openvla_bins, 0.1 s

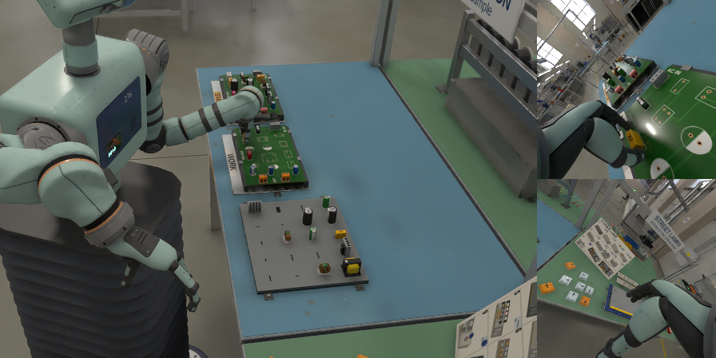R -149 153 817, -4 80 60, 96 19 -19, 81, tips 13 -10 103, 18 89 104, 3 90 105. L -72 -136 1848, -6 79 62, 19 61 -77, 22, tips 12 -15 105, 12 -63 106, 5 -37 61. Base. Camera 1040, 4 -80 -60

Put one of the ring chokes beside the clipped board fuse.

128 128 128 128 128 128 255 128 128 128 128 128 128 128 128 128 131 126 119 128 129 129 69 128 128 128 128 128 128 128 128 128 128 128 128
